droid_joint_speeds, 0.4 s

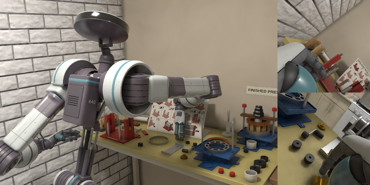R joints 102 15 -108 73 113 -103 -144, 644 -44 27, -6 -4 -100, -93 -35 7, 35, tips 28 31 154, 30 84 155, 6 89 154. L joints -41 -4 49 122 139 -56 -19, 166 426 82, 67 -74 -4, -74 -67 -3, 60, tips 21 -18 153, 30 -98 155, 6 -98 154. Torso joints 513. Base. Camera -755 -946 675, 73 65 -20, 66 -75 -5

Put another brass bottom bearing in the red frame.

[0.00, -0.01, -0.04, -0.02, 0.02, 0.03, -0.02, 0.71, 0.000, 0.000, 0.000, 0.000, 0.000, 0.000, 0.000, 0.000, 0.000, 0.00, 0.00, 0.00, 0.00, -0.01, 0.00, 0.00, 0.50, 0.000, 0.000, 0.000, 0.000, 0.000, 0.000, 0.000, 0.000, 0.000, 0.003, 0.000, 0.000, 0.000]
